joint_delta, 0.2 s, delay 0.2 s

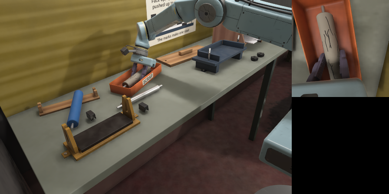R joints -13 70 -12 48 21 84 36, 737 195 26, -8 50 -86, 95 31 9, 36. Torso joints 424. Camera 65 682 410, 67 -54 -52, -66 -75 -7

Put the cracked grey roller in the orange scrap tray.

R498502498497499499503512
